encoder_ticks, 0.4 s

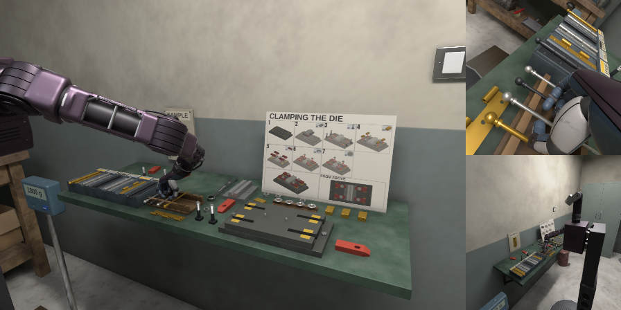R joints 49 53 -75 77 113 -63 -76, 419 -223 26, -19 2 -98, 9 100 0, 7, tips 14 25 91, 15 54 91, 6 36 63, -8 34 55, -18 32 49. Torso joints 782. Base. Camera -344 -832 469, 87 40 -29, 40 -92 -5
2604,2656,1192,2919,3333,1334,1182,7,14,25,91,15,54,91,6,36,63,-8,34,55,-18,32,49,782,0,0,2048

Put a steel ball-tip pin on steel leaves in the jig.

2614,2653,1169,2910,3346,1345,1171,6,14,27,91,15,52,92,6,36,63,-8,34,55,-18,32,49,782,0,0,2048
